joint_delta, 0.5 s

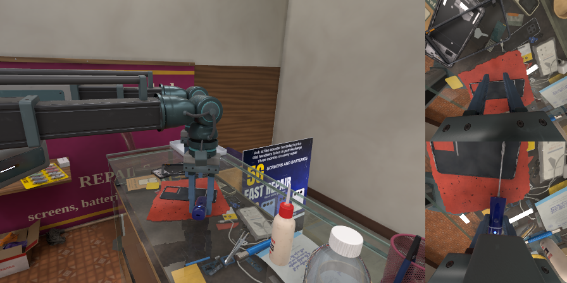R joints -40 137 180 -4 -93 -57, 598 277 40, 1 -8 -100, 99 13 0, 30. L joints 33 81 81 6 -93 -115, 524 455 40, 2 -11 -99, 99 14 0, 31. Torso joints 688. Camera 735 -211 378, -21 93 -31, 97 23 3

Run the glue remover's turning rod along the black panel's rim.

R498499499497498503493
